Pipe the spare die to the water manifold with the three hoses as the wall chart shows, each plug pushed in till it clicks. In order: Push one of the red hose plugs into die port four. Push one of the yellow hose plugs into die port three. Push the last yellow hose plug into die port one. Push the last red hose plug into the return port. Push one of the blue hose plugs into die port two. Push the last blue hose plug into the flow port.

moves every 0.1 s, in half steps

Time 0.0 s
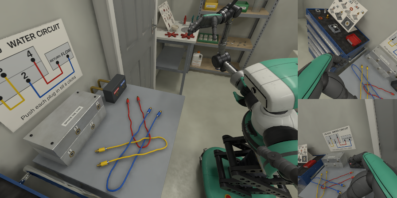C543 R560558426464553423407482531096t515488623i521606624m504606625r487607622l472604602e620618477 L533557268462555574575471560096t515512623i521394624m504394625r487393622l472396602e617594232

hold
R504492500 L504492500
R508478500500500502500e506480498 L506478500500500502500e512478499
R510462498e516464497 L510460500e522456497
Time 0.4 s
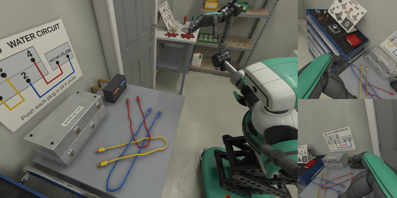C543 R560555426464552423407481531096t515488623i521606624m504606625r487607622l472604602e620616477 L533554268462555574575472560096t515512623i521394624m504394625r487393622l472396602e617592232

R510446498e520448497 L512444497e526438497
R508440500e514442493 L508442498e524432501
R500444500e512442493 L500446500500500500500e522432503
R494454500500500500500e514450495 L496454500e520440501
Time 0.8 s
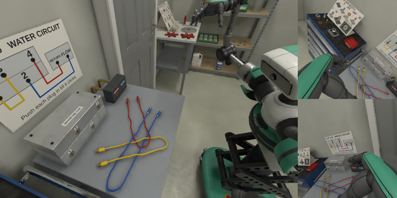C543 R562542426464552423407481531096t515488623i521606624m504606625r487607622l472604602e623604475 L535542268462555574575472559096t515512623i521394624m504394625r487393622l472396602e623578232

R496462500e518456497 L496460500e518448497
R498458500e518454497 L498460500e518444499
R500458500e516454497 L498458500e516446499
R498462502e516456497 L498462500e514448499
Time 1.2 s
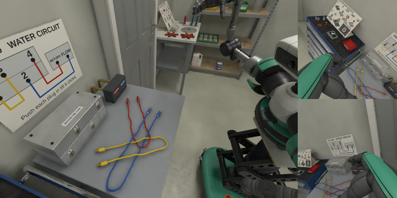C543 R561534426464552423407481531096t515488623i521606624m504606625r487607622l472604602e626595475 L535533268462555574575472559096t515512623i521394624m504394625r487393622l472396602e626566232

R494468502500502498500e516460497 L494468500e512450499
R492476502e518464499 L492476502500500498500e512456495
R492488500500500498500e516478501 L492490502e506472496
R496498500e510492502 L496498500
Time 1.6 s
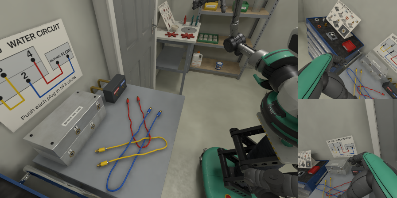C543 R560530426464553423407482531096t515488623i521606624m504606625r487607622l472604602e630587474 L533529268462555574575471559096t515512623i521394624m504394625r487393622l472396602e629557231

hold
R498498500
L500496500
hold
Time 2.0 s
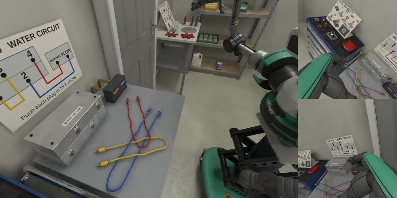C543 R559530426464553423407482531096t515488623i521606624m504606625r487607622l472604602e630588474 L533530268462555574575471559096t515512623i521394624m504394625r487393622l472396602e628557231

B503496495
B510488482
B520478467
B527469455
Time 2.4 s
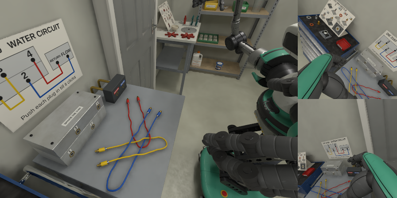C543 R561530438459553426409481537096t515488623i521606624m504606625r487607622l472604602e633588481 L524529282467554577579471554096t515512623i521394624m504394625r487393622l472396602e619557238

B532462447
B533460444
B531462446
B526468454
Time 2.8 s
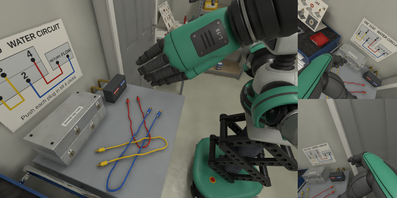C543 R566531474448553433416482551096t515488623i521606624m504606625r487607622l472604602e644588502 L505530326480555581586471541096t515512623i521394624m504394625r487393622l472396602e593557264

B519477466
B510488482
hold
hold
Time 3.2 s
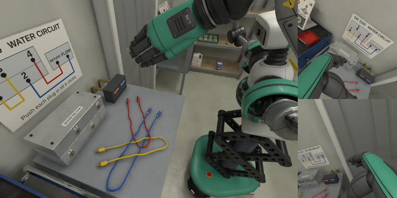C543 R569530481445553435418482555096t515488623i521606624m504606625r487607622l472604602e649588510 L501529336483555582588471537096t515512623i521394624m504394625r487393622l472396602e583557276

hold
hold
hold
hold
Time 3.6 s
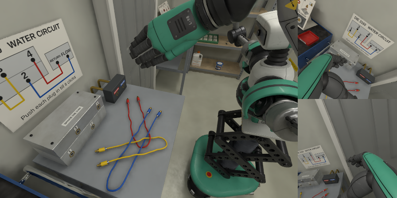C543 R569530482445553435418482555096t515488623i521606624m504606625r487607622l472604602e649588510 L501529337483555582588471537096t515512623i521394624m504394625r487393622l472396602e583557276

hold
hold
hold
hold
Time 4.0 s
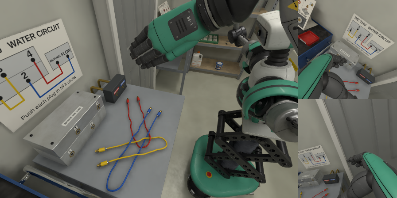C543 R569530481445553435418482555096t515488623i521606624m504606625r487607622l472604602e649588510 L501529336483555582588471537096t515512623i521394624m504394625r487393622l472396602e584557276

E504504
E521522
E545546
E562562
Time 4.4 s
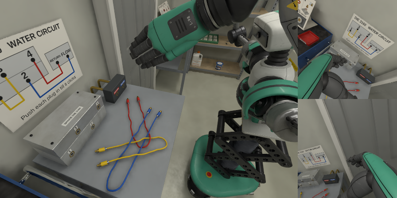C543 R569530481445553435418482555096t515488623i521606624m504606625r487607622l472604602e649588510 L501529336483555582588471537096t515512623i521394624m504394625r487393622l472396602e584557276

E557558
hold
hold
hold
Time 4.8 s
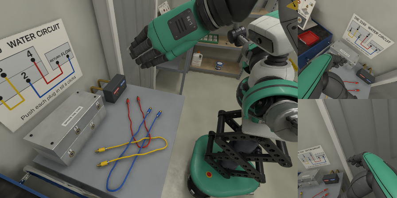C543 R569530482445553435418482555096t515488623i521606624m504606625r487607622l472604602e649588510 L501529337483555582588471537096t515512623i521394624m504394625r487393622l472396602e584557276

hold
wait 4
Li498500500m500512501r500507501l500501501
Li496500500m500543488r500533498l502518507
Li495500500m501559464r502562474l505549500
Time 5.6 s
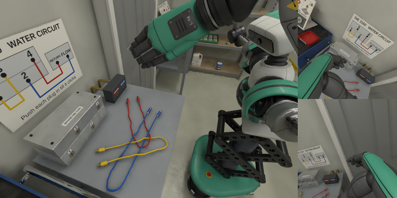C543 R569530482445553435418482555096t515488623i521606624m504606625r487607622l472604602e649588510 L501529337483555582588471537095t515512623i519394624m504410625r487404623l472400604e584557276

Lm502545454r502556453l507563474
Li498500500m502521465r503532451l505545454
Ll503517458
Lm501502493r500501491
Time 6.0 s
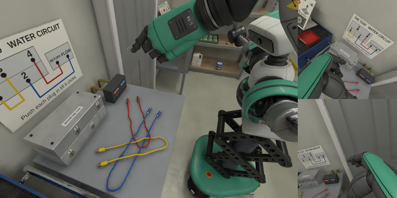C543 R569530482445553435418482555096t515488623i521606624m504606625r487607622l472604602e649588510 L501529337483555582588471537071t515512623i516395624m506456579r490460572l478462567e584557276

Lm500500495r500500498l501500496
L498508504t500495501i500505501r500499496l500499498
L491524512496504502500t500490501i500511501
L483548525494506504500t500488501i500511501l500499498
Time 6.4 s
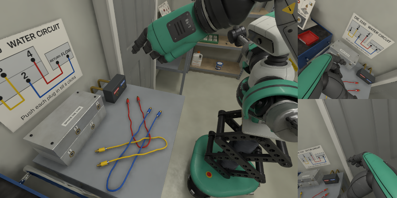C543 R569530482445553435418482555096t515488623i521606624m504606625r487607622l472604602e649588510 L501531338484556581589472537064t515507624i516400625m506456574r490460567l478461560e583558275

L474572537492506504500t500487500i500512500
L468586544492508504500t500487500i500513500
L466590546492508506500t499487500i499513500
L468590546492508506500t500486500i500513500
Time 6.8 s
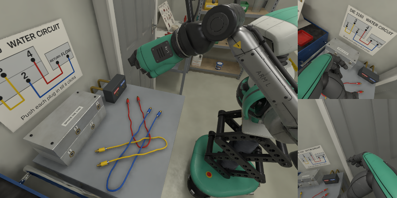C543 R569530482445553435418482555096t515488623i521606624m504606625r487607622l472604602e649588510 L495548346486560579592477533040t515491624i515417625m506456574r490460566l478461560e579565274

L470590546492508506500t500488500i500512500
L468588546492506506500t500490500i500505500
L468590546492506506500t500498500i500505500
L468590546492506506500t500498500
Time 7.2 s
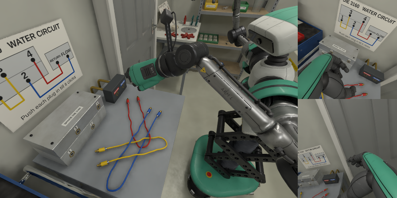C543 R569530482445553435418482555096t515488623i521606624m504606625r487607622l472604602e649588510 L488568356488564576594483529023t515479624i515426625m506456574r490460566l478461560e576569274

L468590546492506504500i500503500
L468590546492506506500t501485497i501515497m500500498r500500498l500500498
L468590546494506506500t500498500i500502500m500501500r501500500l501500500
L468588546494508506500i499497500m500500501
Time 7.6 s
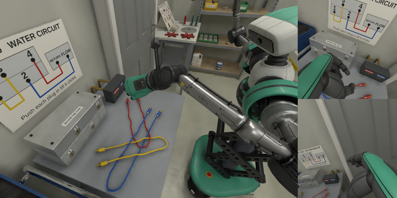C543 R569530482445553435418482555096t515488623i521606624m504606625r487607622l472604602e649588510 L482587365489567573596488525010t515471623i516437624m506457573r490460565l478461558e572566277

L468588546494506506500m500500501r500500501
L468590546494506506500
L468590546494506506500
L468588546494506506500
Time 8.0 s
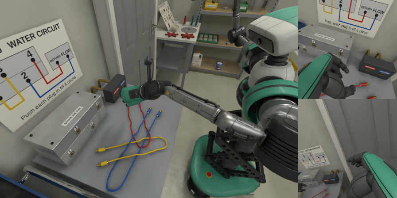C543 R569530482445553435418482555096t515488623i521606624m504606625r487607622l472604602e649588510 L475606375490570570598493520019t515477624i515428625m506457574r490460566l479461559e564561286

L468588548494506508500
L472588547494506506500
L474586545494504506500
L480574537496502506500
